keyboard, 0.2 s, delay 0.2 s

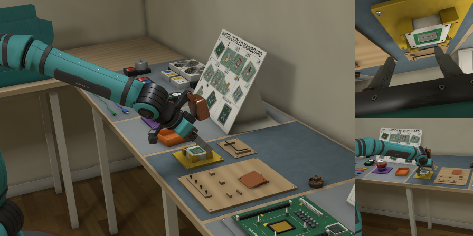R 16 713 1641, 61 75 25, -38 0 92, 75. Camera 763, -3 35 93, 100 8 0

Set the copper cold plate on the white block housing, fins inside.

> d26 s35 i1 l1
